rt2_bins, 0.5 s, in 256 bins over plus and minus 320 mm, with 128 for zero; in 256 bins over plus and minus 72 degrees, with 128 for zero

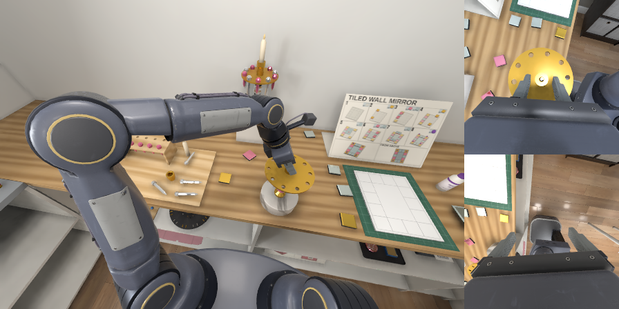R 117 -485 1192, 0 0 -100, -98 -21 0, 110. L 393 -124 1087, 6 -49 -87, -99 -13 0, 45. Base. Head 8 49. Camera 48 9 1504, 65 9 -75, 14 -99 0

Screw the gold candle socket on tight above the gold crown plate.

0 128 128 128 128 128 128 0 131 162 131 138 129 153 144 128 128 128 128 128
